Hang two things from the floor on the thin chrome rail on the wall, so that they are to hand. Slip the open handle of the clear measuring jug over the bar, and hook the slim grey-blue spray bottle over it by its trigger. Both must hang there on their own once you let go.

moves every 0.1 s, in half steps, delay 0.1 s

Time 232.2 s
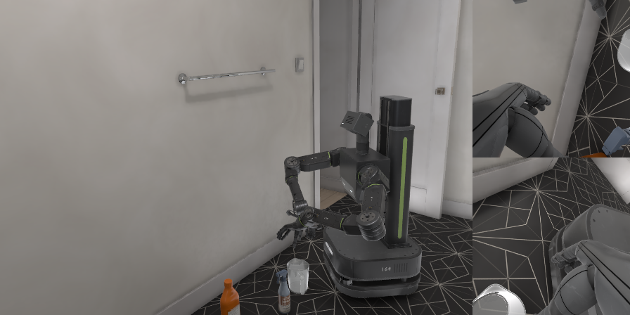C515 R579738691481596478562529573080t513489603i518589604m503590605r489590602l476588586e574650743 L550714638456587476548500412080t513510603i518411604m503411605r489410602l476412586e624663570

R499562494t500507501i500493501m500492500r500492500l500494503 L498562496t500493501i500507501m500508500r500508500l500506503
R498586493t500511501i500488501m500488500r500488500l500491504 L496586495502496501500t500489501i500512501m500512500r500512500l500509504
R498588493499500502500t500512500i500488500m500488500r500488500 L496590495500496503500t500487500i500512500m500512500r500512500
R496580495t500512500i500489500m500488500r500488500l500494503 L498582496499496502500t500488500i500511500m500512500r500512500l500506503
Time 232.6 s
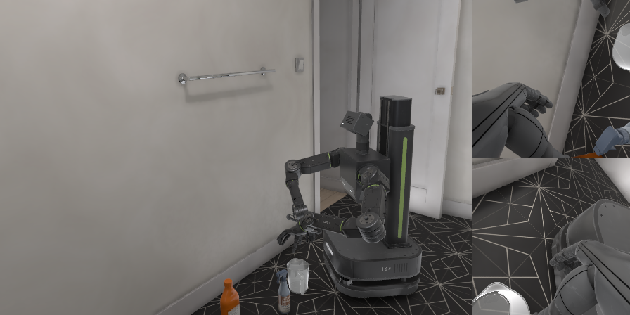C515 R579745690482596478562529573072t513496604i518581606m503582605r490582602l476582589e575656741 L549722638457587476549500413072t513503605i518419606m503418605r490418602l476418589e624667571

R498568493t500512500i500489500m500488500r500488500l501491502e515544476 L500570497t500489500i500510500m500511500r500511500l501509502
R498560496t500513500i500488500m500488500r500488500l501488502e514538478 L500560497500498500500t500487500m500504500r500507500l501509502
R498552496t500506500i500498500m500499500r500495500l500492500 L500552497500498500500t500498500i500501500m500501500r500501500l500503500
R500536497t501521496i500491499m500496499r500496500l500494500 L500536497t500496500i500503500m500502500r500501500l500503500
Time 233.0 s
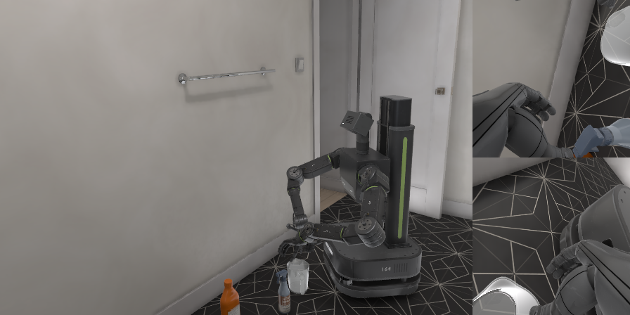C515 R578759689481596478562529573039t513513605i518565606m503565605r490565602l477569592e578666736 L549736637457587475551500414042t513487605i518432606m503431605r490432602l477429592e625674574

Rt500501500i500497500m500496500r500497500l500498500 Lt500502500i500501500l500502500
R502506501t500507499i500493499m500495499l500497500 L500506500
Rt502519494i500487497m500491499 Lr500501500
Rt500496501i500501500m500499500
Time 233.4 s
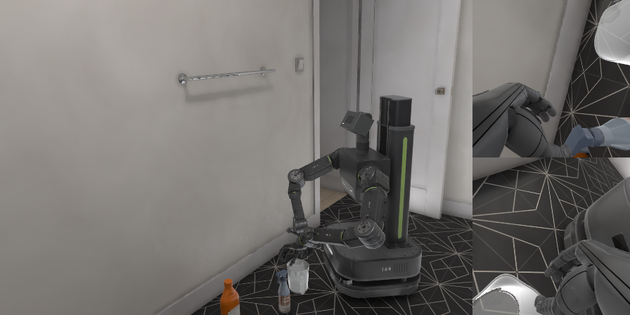C515 R578763689481596478562529573028t513521604i518560605m503562605r490562602l477565592e578667736 L549739636457587475551500414042t513487605i518433606m503433605r490432602l477431592e625675575

hold
hold
hold
R498500499 L499496502
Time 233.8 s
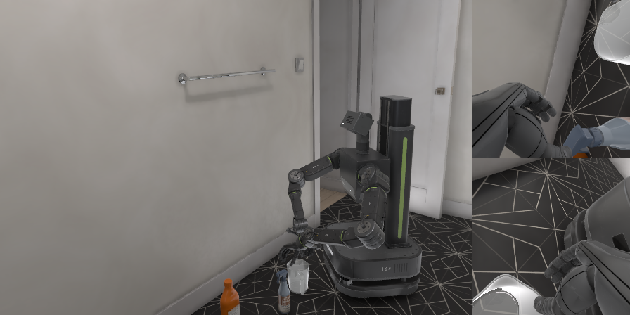C515 R578763689481596478562529573029t513519605i518560605m503561605r490562602l477564592e578668736 L549740636457587475551500414042t513488605i518433606m503433605r490433602l477431592e625675575

hold
hold
L502498501
hold
hold
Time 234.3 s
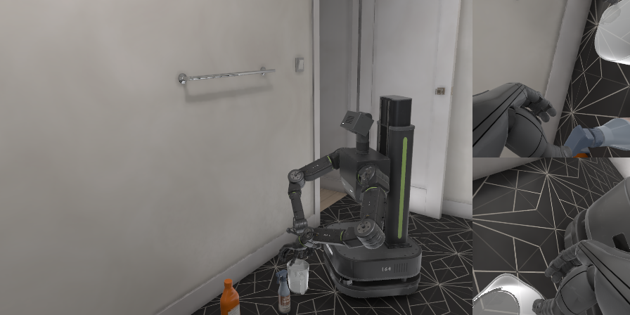C515 R578763688481596478562529573031t513517605i518561605m503561605r490562602l477564592e578668736 L548739637457587475551500414042t513488605i518433606m503433605r490433602l477431592e625675575

hold
R498524496 L495520496500498500500
R495546494 L490540493
R495560494500502500500e528560486 L486550492499498502500
R496556495e532562494 L486546492499498502500
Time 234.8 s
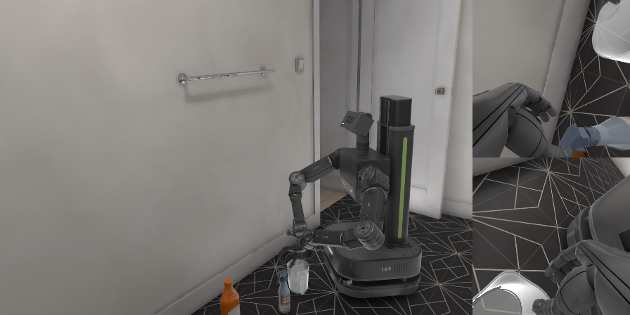C515 R578767688481596478562529573031t513517605i518561605m503561605r490562602l477564592e580670734 L548743636457587474552500414042t513488605i518433606m503433605r490433602l477431592e624676576

R498548496e533560499 L486538492
R498542496e531554498 L487534491
R498540499e531550498 L486532492
R498536499e530544497 L486528492
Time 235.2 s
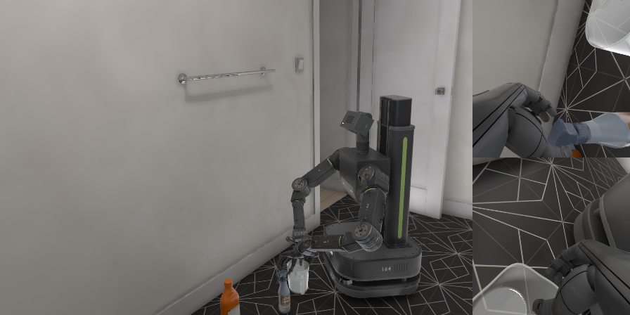C515 R577776687481596478563529572031t513517605i518561605m503561605r490562602l477564592e585680733 L545750634457586474552500415042t513488605i518433606m503433605r490433602l477431592e624680579

R500526500e522532497 L489520495
hold
R500504500
hold
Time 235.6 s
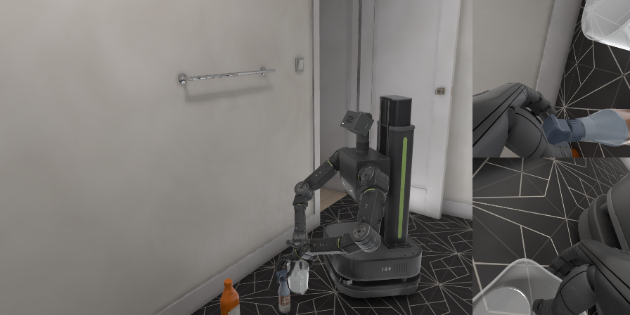C515 R577780687481596478563529572031t513517605i518561605m503561605r490562602l477564592e589686733 L543753633457586474553500415042t513488605i518433606m503433605r490433602l477431592e622681580

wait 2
Rt500506500i500496500m500496500r500495500l500495500 Lt500495500i500506500m500506500r500506500l500505500
Lt500489500i500511500m500511500r500511500l500511500
Rt500506500i500496500m500496500r500495500l500495500 Lt500488500i500513500m500512500r500512500l500511500
Rt500505500i500496500m500496500r500495500l500495500 Lt500489500i500512500m500512500r500512500l500511500
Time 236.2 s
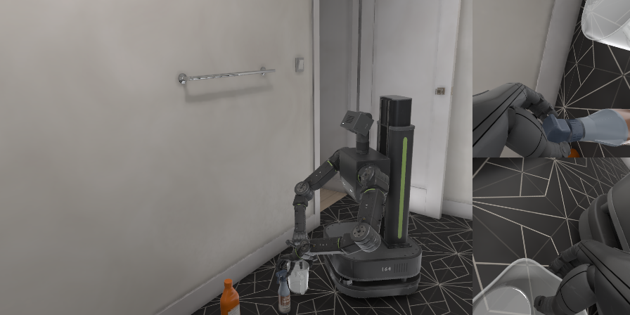C515 R577780687481596478563529572023t513522605i518558605m503558605r490557602l477560592e589686733 L543753633457586474553500415028t513481605i518441606m503441606r490441602l477439592e623681580

Rt500504500i500496500m500496500r500495500l500495500 Lt500495500i500507500m500506500r500505500l500505500
Rt500505500i500496500m500496500r500495500l500495500 Lt500500499i500503499m500501499r500506500l500506500
Rt500505500i500496500m500496500r500494500l500495500 Lt501486495i500507497m500502498r500502499l500505500
Rt500505500i500495500m500496500r500494500l500495500 Lt503472489i499513495m500505497r500504499
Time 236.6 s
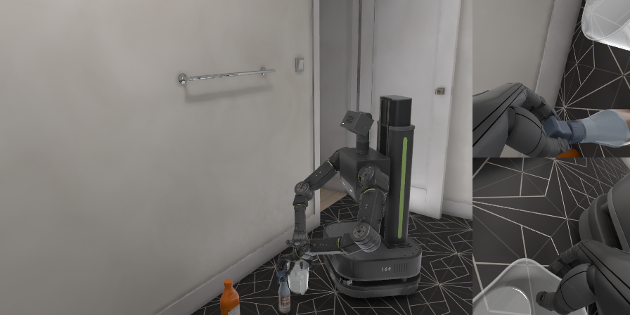C515 R577780687481596478563529572013t513527605i518553605m503553605r490552602l477554592e589686733 L543753633457586474552500415018t513479605i518448606m503447605r489448603l477448592e622681580

Rt500505500i500495500m500496500r500494500l500495500 Lt504465483i499518492m500509496r500505498
Rt500505500i500495500m500496500r500494500l500495500 Lt504467484
Rt500505500i500495500m500496500l500495500 Li499520491m501510496l500501500
Rt500505499i500495500m500495500l500496500 Lt503469485i499521491r501506498
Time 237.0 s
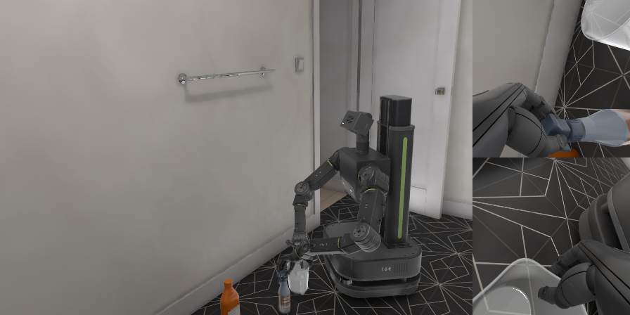C515 R577780687481596478563529572002t513533605i518547605m503548605r489544603l476547592e589686733 L543754633457586474553500415015t514474604i517447606m503447605r489448603l477451592e623681580

Rt500501499i500500499m500495500 Lt502469485
Rt500503499i500497499m500499500r500498500l500498500
Rt501517494i499491497m500498498r500497500l500497500
Rt503529486i499485494m500495496
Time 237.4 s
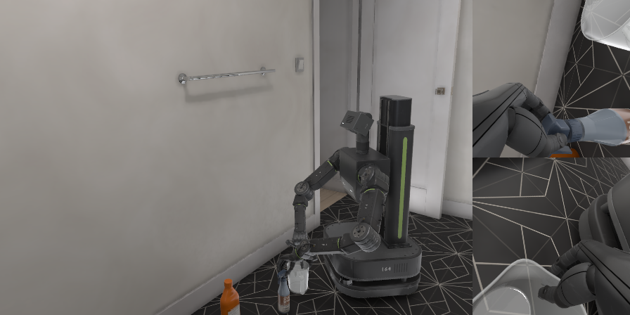C515 R577780687481596478563529572000t513533605i518546606m503545606r489542603l476544592e589686733 L543754633457586473553500415014t514474604i513446605m503448605r489450602l477451592e622681580

Rt505536479i498481490m501492495r501494497 Lt500470486i503523491
Rt505534480i498480490
hold
R500494500t504533480 L503494500t500468485i497520492
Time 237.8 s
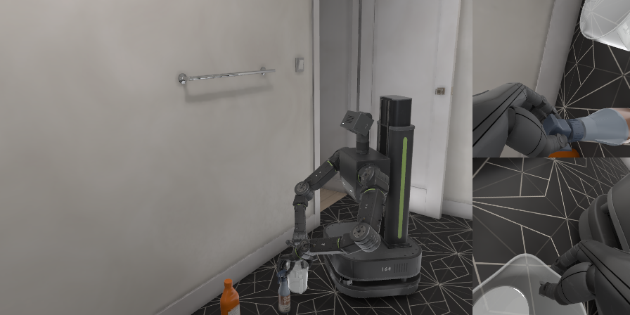C515 R577780687481596478563529572000t514536604i518546606m504545604r489540602l476541592e589686733 L543753634457586474552500415015t514475604i520448606m504448605r489449602l477452592e622681580

R500486500i499479489e500488500 L503486500t500468485i496518492m500508496e498486499
R500474500e500478500 L500474500t500469486i497517493m500508497r501504498e498476499
R500462500e501464498 L500460500e497464500
R500454500e501456498 L500452500t500470486i501519492e499454502
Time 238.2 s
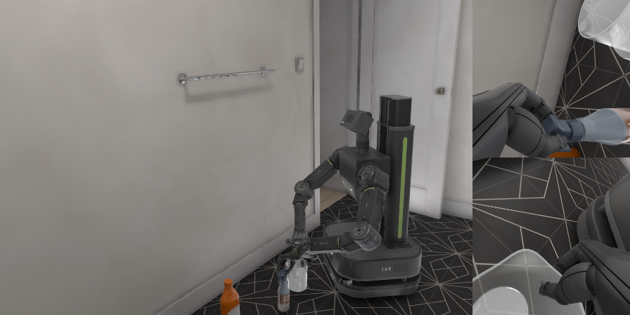C515 R577777687481596478563529572000t514537604i517547606m504545604r490539602l476541592e589684733 L543751633457586474553500415015t514475604i516447606m504448605r490449602l477452592e622680580

R502444501e499446502 L502440501e498446499
R502434501e496440505 L502432501t500471487i500518493r500503499e500440497
R502430501e495438506 L502428501i497516493e500438497
R500432500e496438505 L500430500e500438497
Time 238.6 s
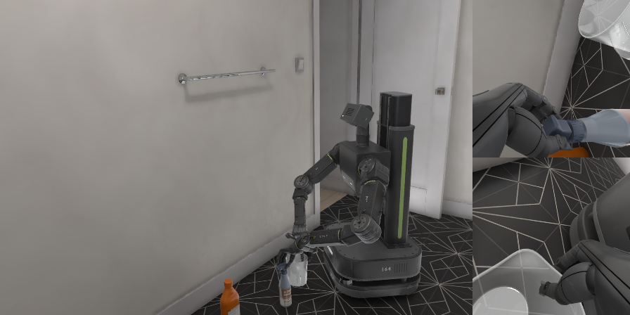C515 R577768687481596478563529572000t514537604i517547606m504545604r490539602l476541592e588676733 L543742633457586474553500415015t513476604i520448606m504448605r490448602l477452592e623671580

R500438500e499442502 L502436501t500472488e498440499
R500442500e500444500 L502440501e498442499
R500442500e500444500 L502440501t501471487i499517493e498444499
R500444500e500446500 L500442503e499446502
